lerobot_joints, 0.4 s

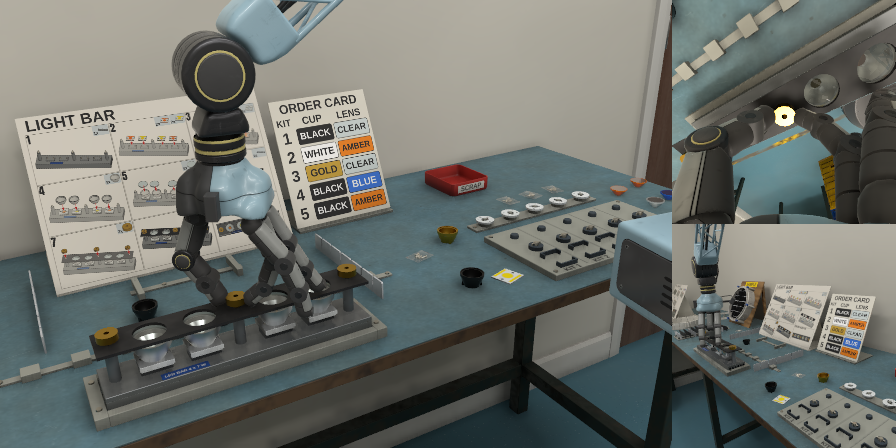R joints -20 53 51 100 -51 53 -154, 460 561 908, 0 1 -100, -40 -91 -1, 19, tips 0 -22 175, 30 103 174, 0 21 178, -30 94 176. Torso joints 522. Base. Camera -289 663 1308, 88 -28 -39, -32 -95 -4
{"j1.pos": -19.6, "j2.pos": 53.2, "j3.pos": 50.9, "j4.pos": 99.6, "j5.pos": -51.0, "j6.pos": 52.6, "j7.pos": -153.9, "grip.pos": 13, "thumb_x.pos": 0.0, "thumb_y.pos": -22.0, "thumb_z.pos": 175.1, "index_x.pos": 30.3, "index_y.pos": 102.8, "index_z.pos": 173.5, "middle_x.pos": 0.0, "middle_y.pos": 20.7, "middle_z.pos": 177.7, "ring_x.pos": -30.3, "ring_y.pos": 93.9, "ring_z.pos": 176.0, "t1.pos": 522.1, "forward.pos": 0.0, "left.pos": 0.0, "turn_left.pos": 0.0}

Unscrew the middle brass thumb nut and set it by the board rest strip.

{"j1.pos": -18.5, "j2.pos": 54.3, "j3.pos": 52.8, "j4.pos": 99.4, "j5.pos": -52.7, "j6.pos": 53.9, "j7.pos": -163.4, "grip.pos": 3, "thumb_x.pos": 0.0, "thumb_y.pos": -11.4, "thumb_z.pos": 171.2, "index_x.pos": 30.3, "index_y.pos": 107.7, "index_z.pos": 170.2, "middle_x.pos": 0.0, "middle_y.pos": 2.0, "middle_z.pos": 170.1, "ring_x.pos": -30.3, "ring_y.pos": 94.0, "ring_z.pos": 176.0, "t1.pos": 522.2, "forward.pos": 0.1, "left.pos": 0.0, "turn_left.pos": 0.0}
